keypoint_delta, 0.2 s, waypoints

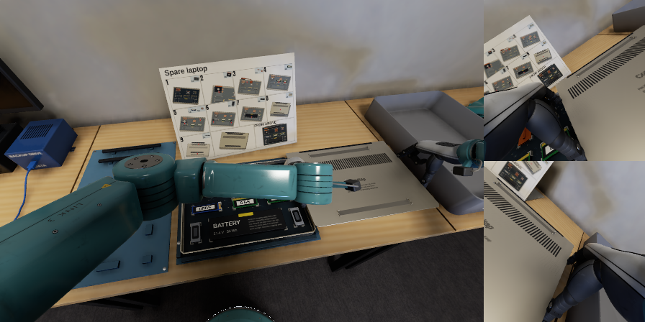R 506 476 357, -3 100 0, -15 0 99, 66, tips 12 -8 124, 15 103 125, 6 43 75. L 157 478 302, 19 98 4, 17 0 -99, 66, tips 13 9 124, 15 -101 125, 6 -43 74. Base. Camera 529, 0 77 63, 100 0 0

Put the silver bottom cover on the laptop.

R442499491497501504496501495t512501501i506499501m500500500 L455496491501500504504500496t513498500i506499500m500500500
